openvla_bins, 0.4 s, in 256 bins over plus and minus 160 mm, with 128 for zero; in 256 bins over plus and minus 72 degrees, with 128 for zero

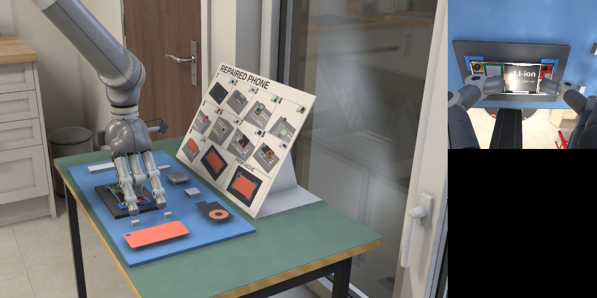R -218 95 1170, 0 94 35, 48 30 -83, 48, tips 0 -37 159, 30 122 159, 0 35 161, -30 117 164. Base. Camera 553, 0 -93 -36

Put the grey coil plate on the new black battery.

135 126 125 128 135 131 81 128 128 128 128 129 128 128 128 128 128 131 125 128 128 128
